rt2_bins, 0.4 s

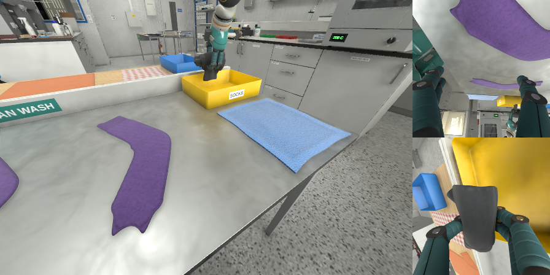R 717 -401 929, 54 -13 -83, -81 17 -56, 17, tips 0 -22 145, 12 12 146, -12 12 146. L 362 240 902, 0 -58 -81, 100 0 0, 126, tips 0 75 145, 12 -74 147, -12 -74 147. Base. Head -32 38. Camera 181 -46 1050, 67 -42 -62, -53 -85 0

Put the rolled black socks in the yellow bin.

0 132 127 104 129 127 128 251 128 128 128 128 128 128 128 128 128 128 128 128 128 128 128 0 128 128 128 128 128 128 128 128 128 128 128 128 128 128
